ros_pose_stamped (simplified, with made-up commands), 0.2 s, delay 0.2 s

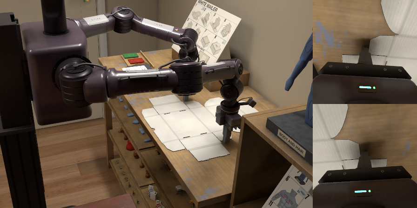R 613 -178 16, 0 0 -100, 0 -100 0, 0. L 613 178 16, 0 0 -100, 0 -100 0, 0. Base. Camera -90 -1219 829, 33 82 -48, 93 -37 1
right_pose: {position: {x: 0.6129, y: -0.1779, z: 0.0159}, orientation: {x: 1.000, y: 0.000, z: -0.001, w: 0.002}}
right_gripper: {position: 0.0000}
left_pose: {position: {x: 0.6133, y: 0.1784, z: 0.0158}, orientation: {x: -1.000, y: 0.000, z: 0.002, w: 0.002}}
left_gripper: {position: 0.0000}
base: {forward: 0.0000, left: 0.0000, turn_left: 0.000}

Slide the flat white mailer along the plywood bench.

right_pose: {position: {x: 0.5850, y: -0.1745, z: 0.0116}, orientation: {x: 1.000, y: 0.000, z: 0.000, w: -0.002}}
left_pose: {position: {x: 0.5857, y: 0.1791, z: 0.0115}, orientation: {x: -1.000, y: 0.001, z: 0.001, w: 0.002}}
base: {forward: 0.0001, left: 0.0002, turn_left: 0.000}
